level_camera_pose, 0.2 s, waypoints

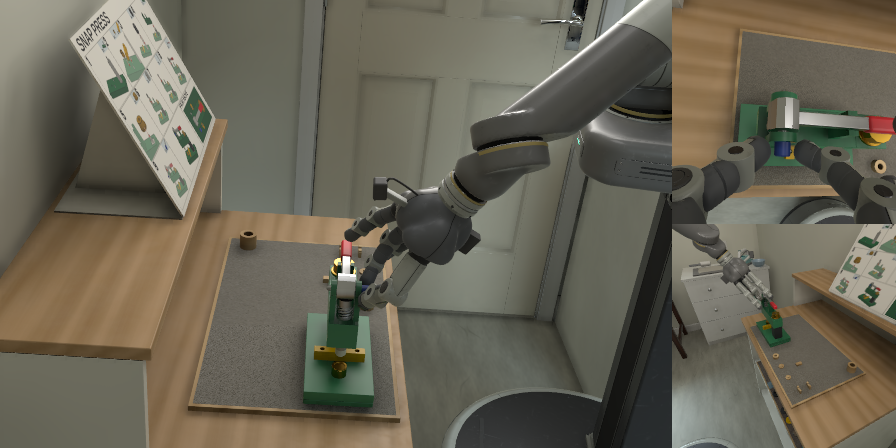R 93 596 977, -52 84 15, 2 -17 99, 19, tips 0 -24 176, 30 96 176, 0 19 178, -30 97 176. Camera 1546, 3 46 89, 100 -7 0
R523649494448584515502483599019t500500500i500500500m500500500r500500500

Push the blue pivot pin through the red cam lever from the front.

R523649494448584515502483599024t500499500i500521487m500503500r500517490
